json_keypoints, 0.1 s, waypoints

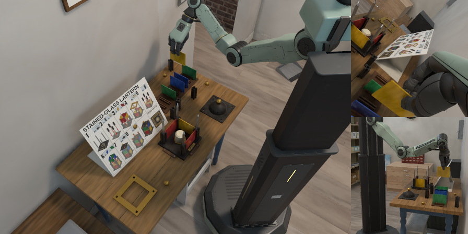R 508 454 282, 5 14 -99, -78 63 5, 0, tips 20 48 148, 31 64 150, 9 64 150, -13 52 68. Base. Camera -712 537 1285, 61 -4 -79, -5 -100 1
{"arm": {"points": [501.7, 437.3, 400.3, 515.6, 448.0, 281.2, 500.0, 460.5, 282.2], "thumb": [19.8, 47.6, 148.2], "index": [30.8, 64.3, 150.0], "middle": [8.9, 64.3, 149.6], "ring": [-13.3, 51.9, 67.9]}, "base": [0.0, 0.0, 0.000]}

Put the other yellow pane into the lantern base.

{"arm": {"points": [462.8, 469.7, 410.3, 477.4, 479.8, 291.2, 461.5, 492.9, 292.1], "thumb": [21.6, 65.4, 141.5], "index": [28.9, 56.2, 146.5], "middle": [7.7, 55.6, 145.5], "ring": [-13.3, 52.0, 67.9]}, "base": [0.1, 0.0, 0.001]}
